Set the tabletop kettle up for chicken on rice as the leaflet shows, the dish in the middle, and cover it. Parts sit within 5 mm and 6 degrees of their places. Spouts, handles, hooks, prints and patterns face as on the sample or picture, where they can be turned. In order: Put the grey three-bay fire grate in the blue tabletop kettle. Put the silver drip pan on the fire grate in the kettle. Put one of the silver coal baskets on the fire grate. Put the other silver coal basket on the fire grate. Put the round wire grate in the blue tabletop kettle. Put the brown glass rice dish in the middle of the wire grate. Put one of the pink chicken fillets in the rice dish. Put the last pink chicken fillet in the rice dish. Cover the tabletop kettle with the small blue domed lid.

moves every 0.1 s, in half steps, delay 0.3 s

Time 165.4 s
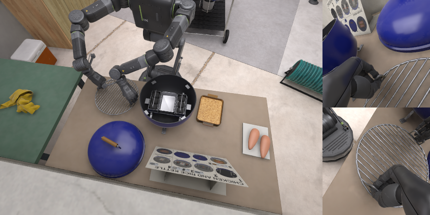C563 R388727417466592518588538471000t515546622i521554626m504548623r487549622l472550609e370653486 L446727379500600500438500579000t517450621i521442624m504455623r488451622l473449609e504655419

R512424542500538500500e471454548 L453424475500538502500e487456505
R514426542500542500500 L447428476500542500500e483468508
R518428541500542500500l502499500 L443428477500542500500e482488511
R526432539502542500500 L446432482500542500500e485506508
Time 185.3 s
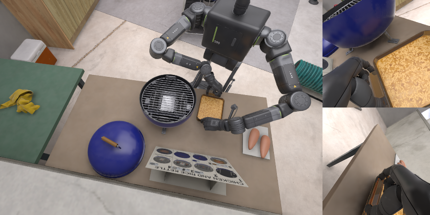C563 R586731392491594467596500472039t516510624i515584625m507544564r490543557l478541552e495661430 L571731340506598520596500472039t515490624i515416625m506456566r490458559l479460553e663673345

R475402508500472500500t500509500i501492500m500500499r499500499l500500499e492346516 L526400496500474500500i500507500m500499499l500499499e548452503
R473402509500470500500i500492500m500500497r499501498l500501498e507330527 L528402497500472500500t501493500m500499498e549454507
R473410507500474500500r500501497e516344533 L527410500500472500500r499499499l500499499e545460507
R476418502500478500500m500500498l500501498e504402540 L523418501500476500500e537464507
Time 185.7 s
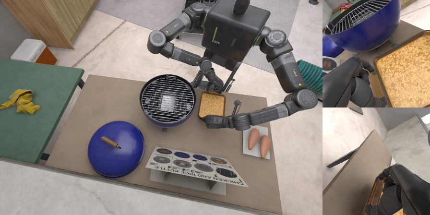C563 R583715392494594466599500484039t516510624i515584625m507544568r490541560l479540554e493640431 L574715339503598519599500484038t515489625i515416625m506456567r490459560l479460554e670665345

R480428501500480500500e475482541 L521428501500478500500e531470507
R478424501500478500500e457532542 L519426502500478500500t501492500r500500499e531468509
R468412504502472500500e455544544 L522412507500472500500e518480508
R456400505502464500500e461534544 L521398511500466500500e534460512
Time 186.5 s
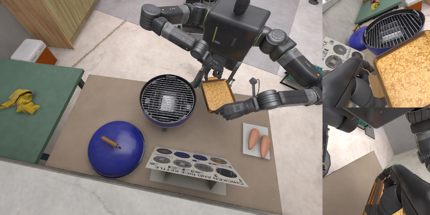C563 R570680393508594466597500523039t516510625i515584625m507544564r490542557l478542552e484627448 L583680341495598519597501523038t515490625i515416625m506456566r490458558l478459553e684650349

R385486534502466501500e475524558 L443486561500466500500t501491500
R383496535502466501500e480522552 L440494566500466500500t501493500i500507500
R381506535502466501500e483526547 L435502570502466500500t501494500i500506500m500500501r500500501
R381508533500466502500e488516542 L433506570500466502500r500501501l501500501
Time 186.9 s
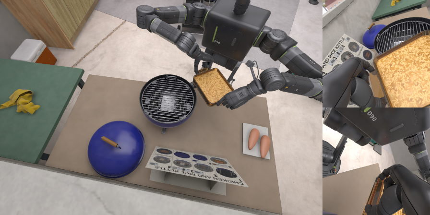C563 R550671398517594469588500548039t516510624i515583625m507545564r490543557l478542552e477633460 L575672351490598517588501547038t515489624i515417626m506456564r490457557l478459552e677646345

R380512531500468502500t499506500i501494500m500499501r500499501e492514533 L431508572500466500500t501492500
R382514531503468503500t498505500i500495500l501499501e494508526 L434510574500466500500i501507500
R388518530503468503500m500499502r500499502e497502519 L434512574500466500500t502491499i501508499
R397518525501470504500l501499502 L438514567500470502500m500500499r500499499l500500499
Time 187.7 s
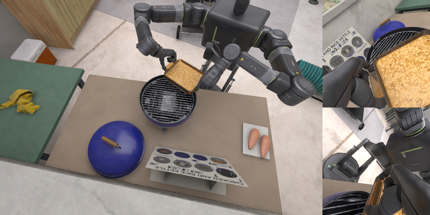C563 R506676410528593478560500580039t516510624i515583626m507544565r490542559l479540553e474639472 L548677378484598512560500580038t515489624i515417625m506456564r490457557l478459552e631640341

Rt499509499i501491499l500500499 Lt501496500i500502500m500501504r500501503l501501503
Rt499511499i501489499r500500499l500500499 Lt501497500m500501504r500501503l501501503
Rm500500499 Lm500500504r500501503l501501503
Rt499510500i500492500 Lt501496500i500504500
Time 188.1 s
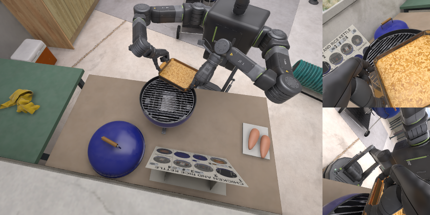C563 R502677411529594480556500583039t516510625i515583626m507545564r490543557l478541552e474639472 L546677381483598511557500582039t515490624i515416625m506456565r490458558l478459553e626639342

Rt499507500i500495500 Lt500494500i500505500
R504498501t499506500i500496500m500500501r500500501l501500501 L504498501t500493500i500506500m500500499r500500499l500500499
Rt499505500i500496500m500499503r500500502 Lt501493500m500500498r500499498
Rt499506500i500495500l501499502 Lm500500497l500499498
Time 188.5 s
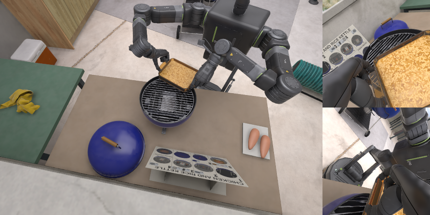C563 R502677411528594481556500583039t515510625i515583625m507545563r490542557l478541551e474639472 L546677381483598511557500582039t515490624i515416625m506456570r490459562l479460556e627639342

Rt499508500i500493500 Lt501494500
Rt499511499i500491499m500500499r500500499l500500499
Rt500512499i501489499m500501498
Rr500501498 B502496505
Rt499509499i500491500m500501498l500501499 B506487517
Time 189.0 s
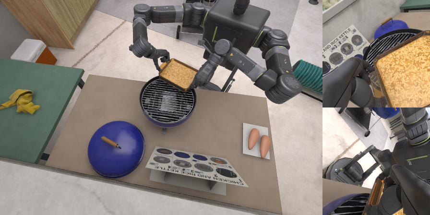C563 R502677411528594481556500583038t515510625i515583625m507544565r490542558l478541552e474639472 L546677381483598511557500582038t515490624i515416625m506456567r490458560l478459554e627639342

Rt499507499i500494500m500500499 L500498500m500500501 B512475533
Rt499505500i500496500m500499501r500499500l501500501 L496498501500498500500 B517464548
Rt499504500i500497500m500499503r500499502l501499502 B522455559
Rt499503500m500499504r500499503l501499503 B525450565
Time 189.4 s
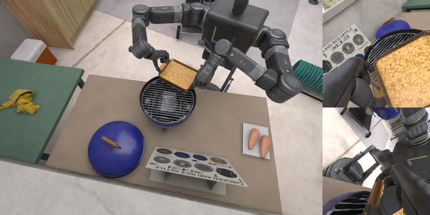C563 R500677407528594482552501585039t515510624i515583625m507545563r490543557l478542551e467639466 L546677378482598510553500585038t515490624i515416625m506456567r490458560l478459554e627639344

Rt499504500r500499503 B526449568
Rt499506500i500495500 B525451567
Rt499508500i500493500r500500499 B522456559
R504496501t500509500m500501498l500500499 B518464548
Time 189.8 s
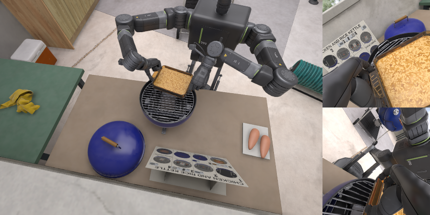C563 R487677387532594489532500595039t515509624i515584625m507544567r490542560l479541554e445639442 L537677370481598506532500595038t515490624i515416625m506456568r490458560l478459554e625639353

Ri501493500r500501498l500500498 B512474535
Rm500500497r500501498l500501498 B506486519
Ri501492500m500500498
Rt500509499r500501498l500501499
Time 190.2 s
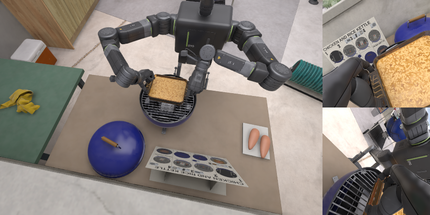C563 R481677374534594493520500598039t515510625i515583625m507545566r490542559l478541553e432639420 L534677364480598504520500598038t515490624i515416625m506456568r490458560l478459554e623639359

Ri500491499m500501499l500500499
hold
Ri500492500m500500499
Rt500507500i500495500
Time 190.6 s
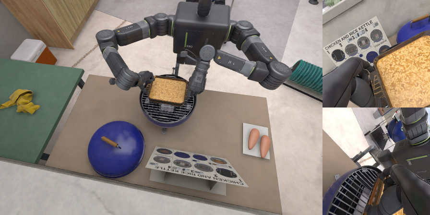C563 R482677374533594493519500598039t515510624i516583625m507545564r490543557l478542552e431639418 L535677364480598504519500598038t515490624i515416625m506456568r490458560l478459554e623639360

Rt500505500i500497500m500499501r500499501l501500501
Rt499504500i500497500m500499503r500499503l501499502
Rm500499504l501499503
Rt499506500i500495500
Rt500507500i500493500
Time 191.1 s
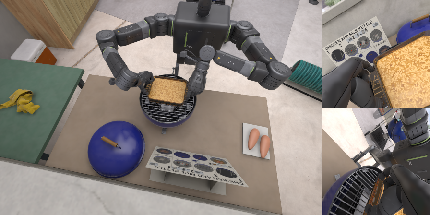C563 R482677374533594493519500598039t515510624i515584625m507544564r490543557l478541552e431639418 L534677363480598504519500598038t515490624i515416625m506456568r490458560l478459554e623639360

R502502501t500508500i500492500m500501499r499500499l500500499 L502502501
R502512500500498500500m500501498l500501498 L503512503500498500500
R502526500r500500498 L503526503
R501538498500496500500m500500498 L503540503500496500500
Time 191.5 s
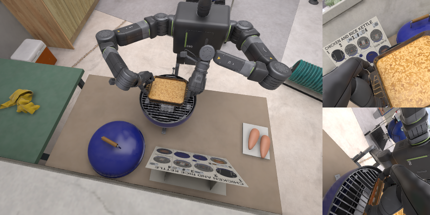C563 R482677374533594493519500598039t515510624i515583625m507544567r490542559l479540554e431639418 L534677363480598504519500598038t515490624i515416625m506456568r490458560l478459554e623639360

R502540500 L503540503
R502534500 L503534503
R500520502 L503520503
R501508504 L503508503
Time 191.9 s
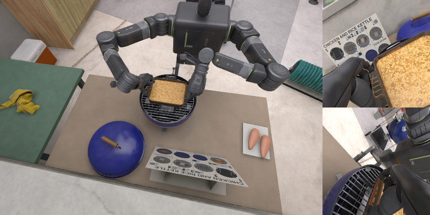C563 R482683373533594494517500599039t515510624i515583626m507545564r490542557l478541552e431643418 L534683364480598503517500599038t515490624i515416625m506456568r490458560l478459554e623644360

hold
hold
hold
R500508500 L500508500
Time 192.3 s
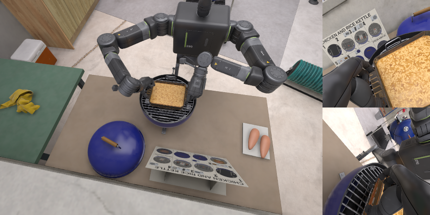C563 R482687373534594494517500599039t515510624i515583626m507545564r490542557l478541552e431644418 L535688364480598503517500599038t515490624i515416625m506456568r490458560l478459554e623646359

R500518500 L500518500
R500522500 L500522500
R500516500e500500500 L502516501
R500508502 L502508501
hold
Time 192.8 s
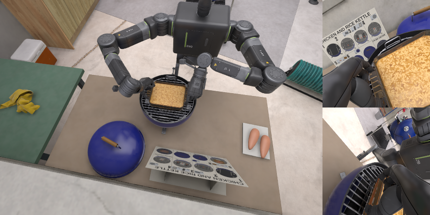C563 R482690373533594494517500599039t515510624i515583626m507545564r490542557l478541552e431646418 L534690364480598503517500599038t515490624i515416625m506456568r490458560l478459554e623648359

hold
hold
R502500501t500504500i500497500 L500500502t501497500i500503500
Rt501500500i500500501 Lt499500500i500501500
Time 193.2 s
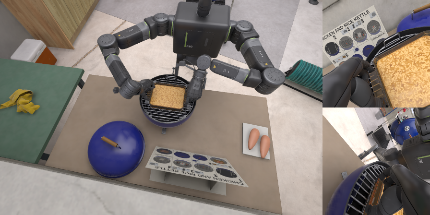C563 R482692373534594494517500599041t516509624i515585626m507545564r490542557l478541552e431645418 L534692364480598503517500599040t514491624i515416625m506456568r490458560l478459554e623649359

Rt500499500i500501500 L502500501t500501500i500499500
R500498502t500498500i500501500 Lt500502500i500498500
Rt500498500i500502500 Lt500502500i500498500
Rt500497500i500503500 Lt500503500i500497500
Rt499492500i500509500m500499504r500499502l500499502 Lt500508500i500492500m500500503r500500502l500500502
Rt499491500i500509500m500500506r500499504 Lt500509500i500491500m500500504l500502503
Rm500500506l501497503 Lm500500505
Rm500500506l501498503 Lr500500502l501501503
Rr500500502l501498503 Lm500500502
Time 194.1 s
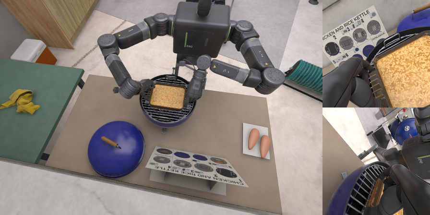C563 R482692373534594494517500599053t515501625i515593626m507544567r490541559l478541554e431645418 L534692364480598503517500599052t514499625i515407625m506456570r490458561l478460556e623649360

Rm500500503r500500502l500500502 Lm500500501r500500502
R502494501r500500502l500500502 L500494502r500500502l500500501
R502486501r500500502 L500484502m500500501l500500501
R500472502r500500502 L500470502r500501501e500476500
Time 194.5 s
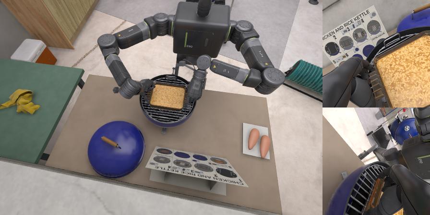C563 R482692373533594494517500599057t515498624i515596626m507544573r490541562l479538557e431645418 L534692364480598503517500599056t515502624i515405625m506456573r490458563l479461558e623649359

R500458502l500501501 L502458501e500470500
R500450502r500499501 L500450502r500501501e500468500
R502452501r500499501l500501501 L500452502e498474500
R502462500 L500462500e499474502
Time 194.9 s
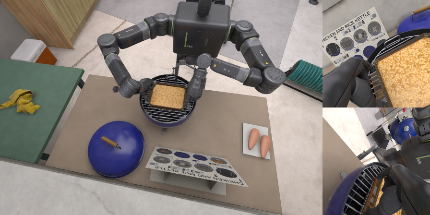C563 R482688373533594494517500599057t515498624i515596626m507544574r490541565l479538558e431643418 L534688364480598503517500599056t515502624i515405625m506456574r490459565l479461559e623645360

Le500490500
hold
R500500502
L500498502
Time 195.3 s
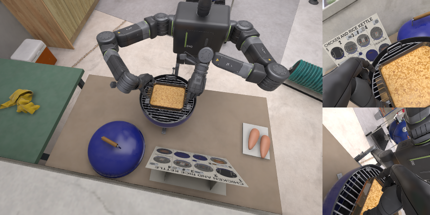C563 R482679373534594494517500599057t515498624i515596626m507544574r490540566l478539559e432640417 L534679364480598503517500599056t515502624i515405625m506456574r490459566l479461559e623641360

hold
hold
Lt500501500i501499500m500500501
Lt500503500i503496500m500500511
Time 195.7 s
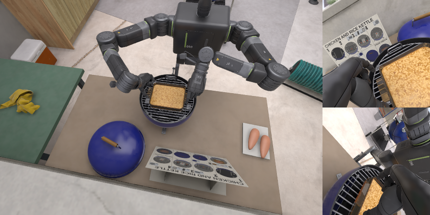C563 R482679373533594494517500599057t515498624i515596626m507544574r490540566l478539559e432641417 L534680364480598503517500599056t515502624i515405625m506456574r490459566l479461559e622641360

Lt500506499i506493500m499487533
Lt501508499i506492499m499457547
Lt501508499i506494499m501443537
Lm501457516
Lm501477502
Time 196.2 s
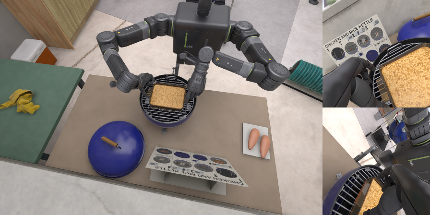C563 R482680373533594494517500599057t515498624i515596626m507544574r490540566l478539559e432641417 L534680364480598503517500599072t515507624i520398625m505443609r490459566l479461559e622641360

Lm500489499
hold
hold
hold
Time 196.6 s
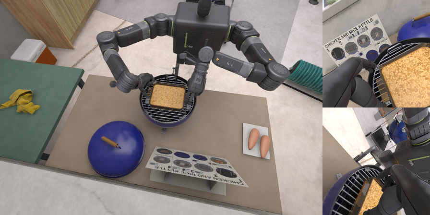C563 R482680373533594494517500599057t515498624i515596626m507544574r490540566l478539559e432641417 L534680364480598503517500599096t515512623i524394624m506397625r490459566l479461559e622641360

hold
hold
R496498499500508502500 L521504493500494500500t500493501i500506501m500503500
R491496498500516502500 L543510481500488500500t500487501i500511501m500509500
R487496497500526502500 L569518469500480500500t499484501i500514501m500513500
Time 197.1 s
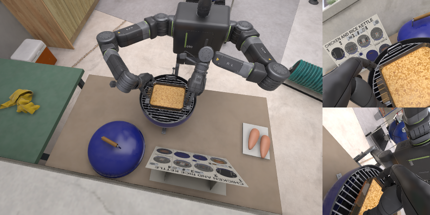C563 R482680373533594494517500599057t515498624i515596626m507544574r490540566l478539559e432641417 L534680364480598503517500599096t515512623i524394624m506394625r490459566l479461559e622641360

R485494498501532504500 L587524460500474498500t499486500i500512500m500513500e573514519
R481494497501538506500 L600528455500468498500t500494500i500511500m500513500e585512527
R481492497501540506500 L604528454500466498500t500494500i500504500m500505500e588514532
R481494497501540504500 L604530454500466498500i500503500m500505500e587516536
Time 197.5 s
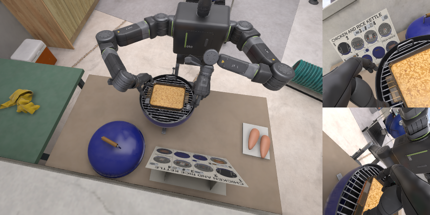C563 R478679372529595489536500593057t515498624i515596626m507544574r490540566l478539559e430641420 L549683357480598500501500600070t515494624i524411625m506408625r490459566l479461559e633643362

R481494497503540503500 L606530453500466498500t500495500m500501500e582516542
R478494495503542503500 L606530453500468498500t500491500i500504500m500503500r500500498l500500499e575516545
R480492495503542503500 L604528452500466498500t500499500i500501500m501500500r500501500l500500501e573514546
R480494495503540503500 L604528452501466498500t500503500m500502500r500500501l500500501e563512546
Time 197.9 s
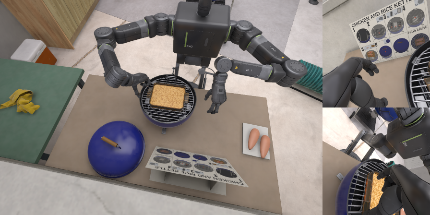C563 R474677370522596483560500580057t515498624i515596626m507544574r490540566l478539559e427640426 L570690347481598496478500598060t515489624i524415625m506414625r490459566l479461559e651646369

R480494495503540503500 L604528452501466498500l500500501e557510546
R478494495505540503500 L604524452500468498500e553508547
R478494495505540503500 L604524452500468498500t500501500e543506543
R478492495503540503500 L604530452500466498500
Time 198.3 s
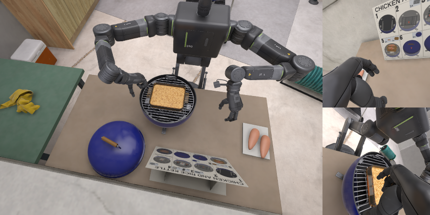C563 R470676369516597480579500562057t515498624i515596626m507544574r490540566l478539559e424639432 L589694338483598493458500591059t515490624i524416625m506415625r490460566l479461560e664649379

R480494495503542503500 L600540453500466498500
R480494493504542501500 L598546453500466498500
R480494493504540501500 L596548454500466500500
R478492493504540501500e494494524 L598548455500466500500
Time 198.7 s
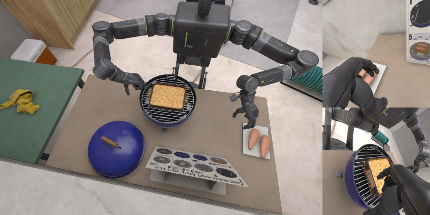C563 R465675368508598480593501537057t515498624i515596626m507544574r490540566l478539559e422639438 L610701328487599489439500579059t515491624i524416625m506416625r490459566l479461560e672651387

R478492493504540501500e494492526 L598548455500466498500
R480492493504540501500 L596546456501468498500
R480496493504540501500 L596548454501468498500e497504497
R478496493504540499500 L592546455500468500500
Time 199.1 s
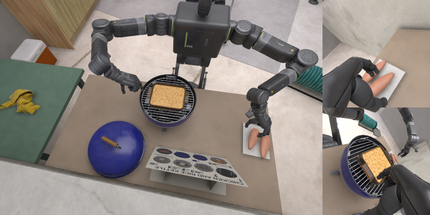C563 R461673366501598482600500509057t515498624i515596626m507544574r490540566l478539559e421639442 L629710319490599487422500562059t515491624i524416625m506416625r490459566l479461560e675654391

R478494493504540499500 L583544461500470498500
R478492493506540499500 L557542474500480498500
R478492493506540499500 L530538487500490498500
R478494493504542499500 L511526495
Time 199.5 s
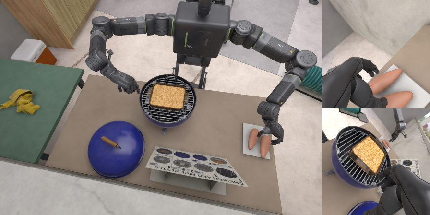C563 R456672365497599485598500481057t515498624i515596626m507544574r490540566l478539559e420639447 L648720310493599487410500544059t515491624i524416625m506416625r490459566l479461560e674655390

R478494495504542499500
R478494493503540497500
R478494493503540497500
R478494493503540497500
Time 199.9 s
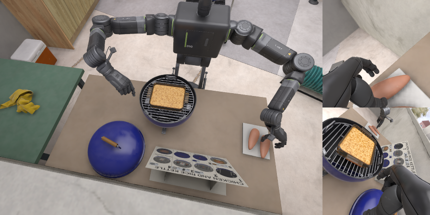C563 R451671363494599491587501450057t515498624i515596626m507544574r490540566l478539559e419639450 L652725308494599486408500539059t515491624i524416625m506416625r490459566l479461560e673657389

R478494493503540497500
R476494494503542497500
R476494494503540497500e501494514
R478494493501540496500
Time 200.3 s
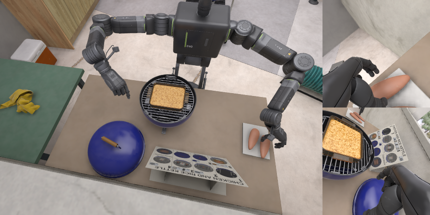C563 R446670362495600495569500428057t515498624i515596626m507544574r490540566l478539559e419639453 L652725308495599486408500540059t515491624i524416625m506416625r490459566l479461560e673657389

R478494493501540496500
R478494493503540495500
R478494493503540495500
R478494493501540498500
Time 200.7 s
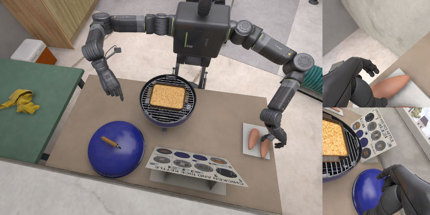C563 R442668360497600498546500411057t515498624i515596626m507544574r490540566l478539559e419639455 L652725308495599486408500540059t515491624i524416625m506416625r490459566l479461560e673657389

R480494495501536498500
R484494496500528498500
R489496497500520498500
R494498499
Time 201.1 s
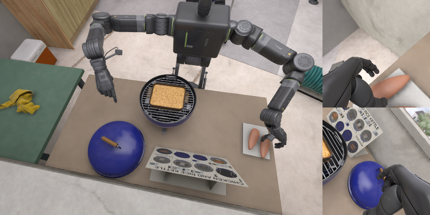C563 R437667359499600500521500402057t515498624i515596626m507544574r490540566l478539559e419639456 L652725308495599486408500540059t515491624i524416625m506416625r490459566l479461560e673657389

hold
R500500502500500500500
hold
hold
